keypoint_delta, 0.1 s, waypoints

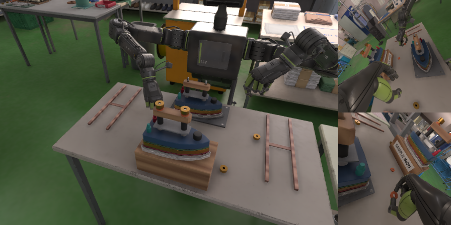R -54 621 764, -1 100 -1, 33 0 -94, 9, tips 18 30 107, 18 63 108, 6 45 64, -10 42 57, -22 41 52. L 315 445 650, -1 100 5, 100 0 7, 29, tips 15 -25 124, 23 -68 125, 6 -69 126, -10 -40 66, -21 -39 59. Base. Camera 667, 0 64 77, 100 0 0

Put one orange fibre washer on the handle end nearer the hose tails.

R527456511499500493498501511t500503499i500495498m500500500r501500500l501499502 L500500500496500500505500500t500500500i500499500m500500500r500500500l500499499 B499499500
